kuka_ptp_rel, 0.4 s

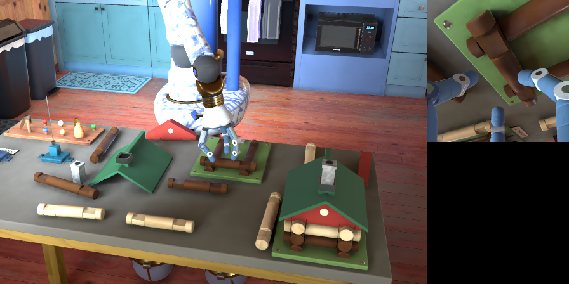R joints 7 32 37 109 -16 34 -83, 488 221 68, 10 22 -97, -49 86 15, 55, tips 0 -35 147, 31 18 147, -30 18 147. Torso joints 477. Base. Camera 1694 444 710, -88 -19 -44, -21 98 0

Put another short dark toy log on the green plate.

PTP_REL {A1 3.01, A2 5.30, A3 -0.81, A4 -13.33, A5 -1.57, A6 8.77, A7 -7.39}
GRIP(67.4)
SET_thumb({thumb_x 0.0, thumb_y -7.0, thumb_z -0.1})
SET_index({index_x 5.2, index_y 3.0, index_z 0.0})
SET_middle({middle_x -6.1, middle_y 3.0, middle_z -0.1})
